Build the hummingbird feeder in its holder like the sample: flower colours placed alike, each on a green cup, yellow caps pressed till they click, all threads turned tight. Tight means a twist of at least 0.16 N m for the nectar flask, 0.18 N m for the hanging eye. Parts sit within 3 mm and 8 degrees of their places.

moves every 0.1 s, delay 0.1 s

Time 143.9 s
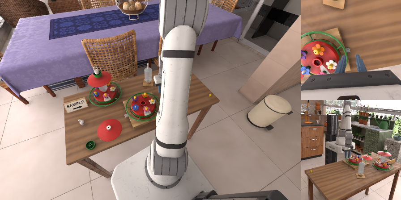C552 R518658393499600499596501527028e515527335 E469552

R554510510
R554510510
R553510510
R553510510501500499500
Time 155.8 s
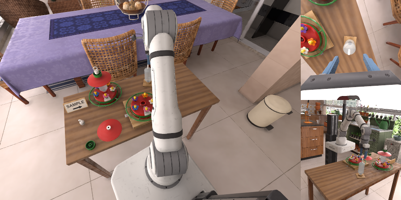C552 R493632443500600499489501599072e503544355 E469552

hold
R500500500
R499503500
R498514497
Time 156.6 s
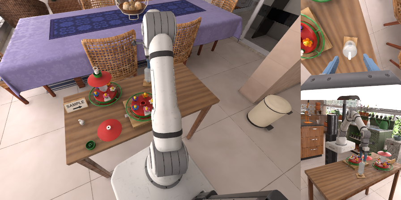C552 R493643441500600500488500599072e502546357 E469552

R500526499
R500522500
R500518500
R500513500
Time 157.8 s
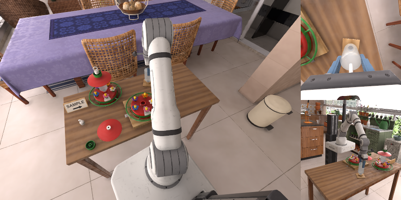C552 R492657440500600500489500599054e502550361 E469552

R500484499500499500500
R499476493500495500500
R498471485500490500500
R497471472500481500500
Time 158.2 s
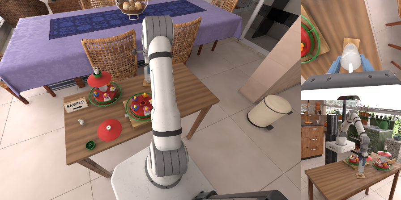C552 R492652439500600500486500599054e502547358 E469552

R495474459500473500500
R494475451500468500500
R493475449500466500500
R494475449499465500500
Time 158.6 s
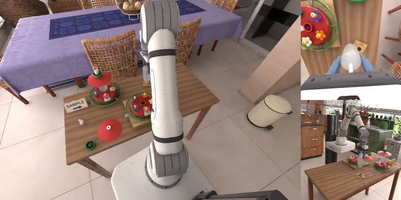C552 R490640424500600500452500588054e502534344 E469552

R494476449499465500500
R493481448500465500500
R493487448500464499500
R494493448500464499500
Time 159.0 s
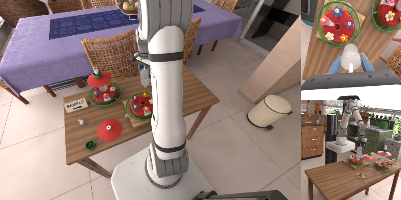C552 R488631402500600500415500553054e503522324 E469552

R494500451499466500500
R495510459499473500500
R496517471499480500500
R497517483500487500500
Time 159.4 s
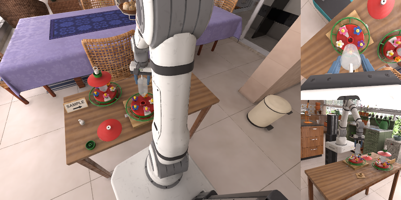C552 R485631382500600500400500507054e504516310 E469552

R499513491500493500500
R500506496
R500502499
hold
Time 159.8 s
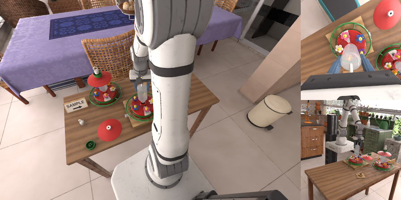C552 R485636377500600500400500494054e504516309 E469552

hold
R500506500
R500511500
R499511500
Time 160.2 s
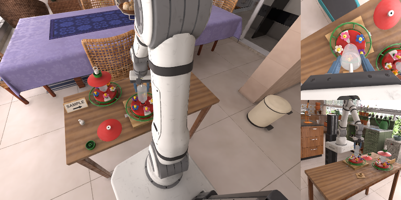C552 R485638377500600500400500494054e504516310 E469552

R500508500
R500506499
R500504500
hold
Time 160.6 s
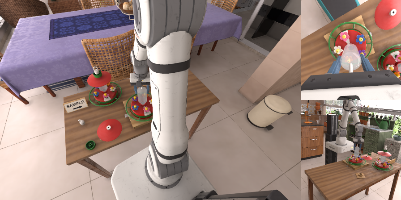C552 R484641377500600499400500494054e503517312 E469552

hold
R500502500501512500507
R500502500501525500500
R500502500500540500500
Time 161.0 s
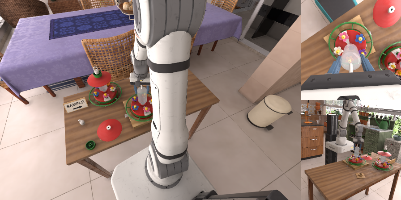C552 R484641377500600499400500506054e503517313 E469552

R500502500500551500500
R500502500500556500500
R499502500500557500500
R499502500500558500500
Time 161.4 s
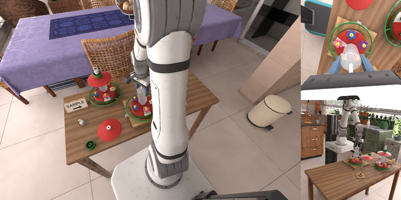C552 R485641377500600500429500571054e503517313 E469552

R499502500500558500500
R500502501500558500500
R500502501500558501500
R500502501500558501500
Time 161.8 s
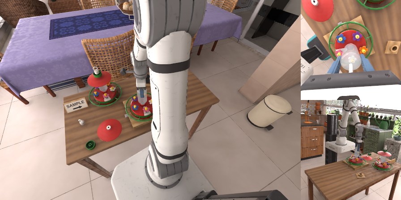C552 R485642377500600500505500600054e503517313 E469552

R499502501499557501500
R499502501499557501500
R499502501500558501500
R500502501500558501500
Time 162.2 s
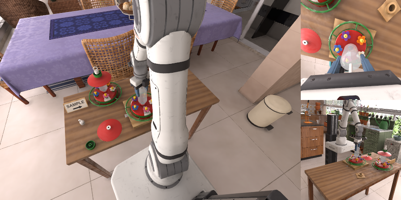C552 R485642377501600500577500563054e503517313 E469552

R500502501500558501500
R500502501500558501500
R500502501500558501500
R500502501500557501500
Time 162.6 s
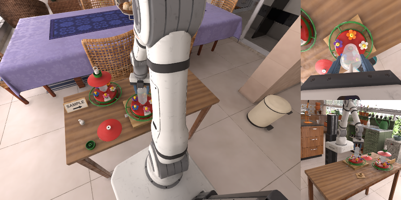C552 R485642377501600500599499485054e503517313 E469552

R500502501500557501500
R500502501500558501500
R500502501500558501500
R500502501500558501500
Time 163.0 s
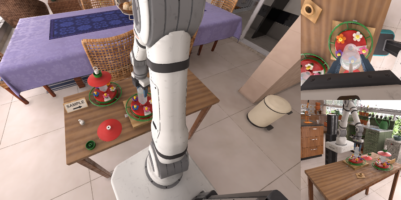C552 R485642377501600499555499416054e503517313 E469552

R500502501501558501500
R500502500501558501500
R501502500501557501500
R501502500500557501500
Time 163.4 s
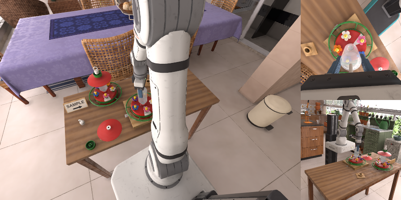C552 R484642377501600499475500403054e502518313 E469552

R500502500500556501500
R500502500500547500500
R500502499500534500500
R500501499500519500500
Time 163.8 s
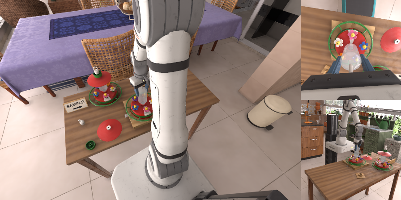C552 R484642377500600500417500444054e502518313 E469552

hold
hold
hold
R500501500500500500514
R500501500500498500500
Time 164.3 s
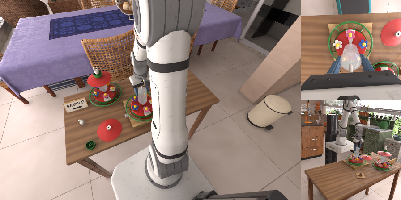C552 R484642377500600500412500453054e503517313 E469552

R501501500500487500500
R501500500500474500500
R501499500501459500500
R500499500501447500500
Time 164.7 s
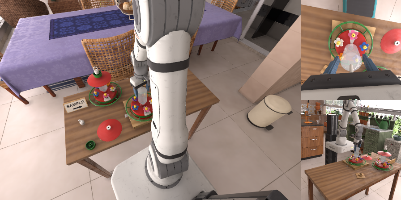C552 R485642377500600500427500432068e503518313 E469552

R500499500500441500500
R500500500500439500500
R500500500500439500500
R500500500500439500500
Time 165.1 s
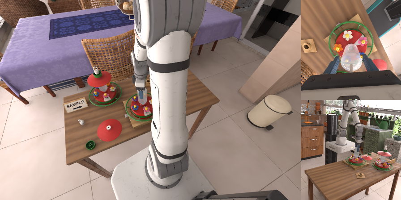C552 R485642377500600500504500400068e503517313 E469552

R500500500500439500500
R500500500501439500500
R500500500501439500500
R500500500501439499500
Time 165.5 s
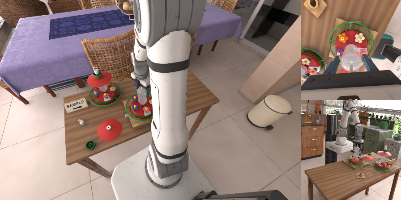C552 R485642377500600500581500441068e503517313 E469552

R500500500500439499500
R500500500500439500500
R500500500500439500500
R500500500500439500500
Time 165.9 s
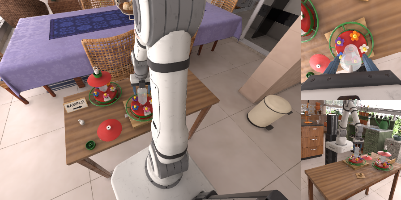C552 R485642377500600500597500526068e503517313 E469552

R500499500501439499500
R501500500501440500500
R500500499500440500500
R500500500500441499500
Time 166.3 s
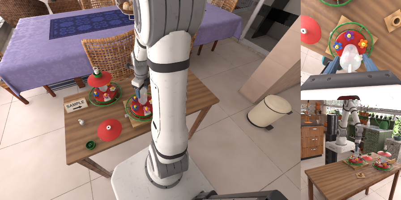C552 R485642377500600500541500591068e503517313 E469552

R500500500501451499500
R500500500501465500497
R500499500500481500500
hold
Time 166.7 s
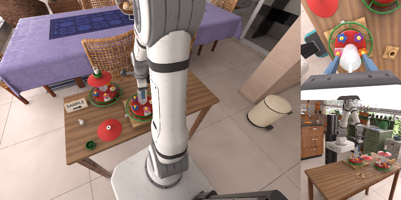C552 R485642377500600500478500598068e503517313 E469552

R500500500500499500497
hold
R500500500500501500497
hold
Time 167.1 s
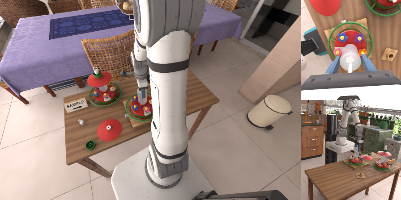C552 R485642377500600500476500597059e503517313 E469552

R500500500500500500497
hold
R500500500500500500497
hold
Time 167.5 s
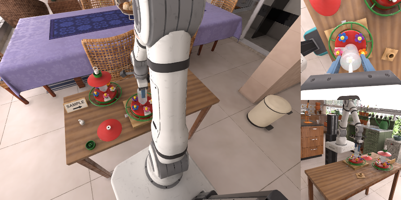C552 R485642377500600500476500597055e503517313 E469552

R500500500500500500497
hold
R500500500500500500497
R500500500500502500500
R500500500500512500500
R500500500500526500500
R500500500500542501500
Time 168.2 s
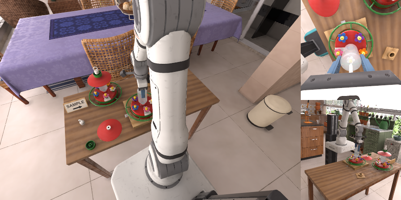C552 R485642377500600500483500599055e503517313 E469552

R500500501500554501500
R500500501499559500500
R500500500499561500500
R500501500500561501500
